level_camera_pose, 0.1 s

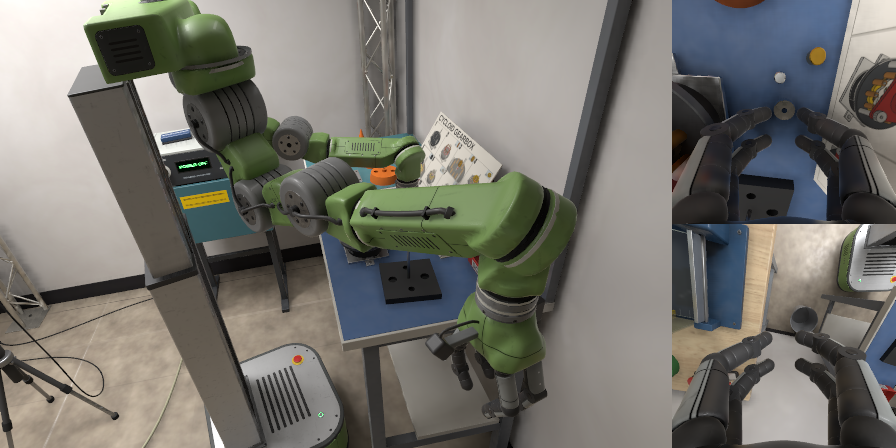R 143 480 315, 0 100 0, -39 0 92, 25, tips 18 -20 146, 18 21 146, -18 21 146, -18 -20 147. L 138 728 1009, 0 100 0, 98 0 18, 27, tips 18 21 147, 18 -22 147, -18 -22 146, -18 22 146. Base. Camera 759, -6 56 83, 99 11 0
R536620329500600500461500592025t500500500i500500500m500500500r500500500 L535682502500600500598500518027t500500500i500500500m500500500r500500500 B500500500

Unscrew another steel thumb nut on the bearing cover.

L534672502500600500599500516020t500496500i500504500m500504500r500496500
